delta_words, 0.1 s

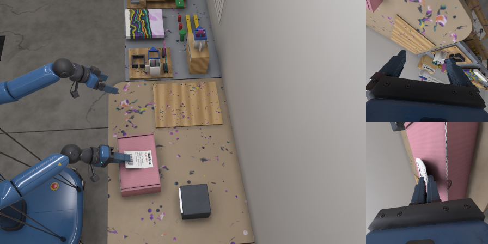R -144 1276 568, 85 50 16, -49 87 -8, 9. L -234 1186 874, 67 71 23, -53 24 81, 94. Base. Camera 1372, 6 86 51, 100 -7 0

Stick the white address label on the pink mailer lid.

R left 15 up 8 near 3 open 1 L right 0 B500500500
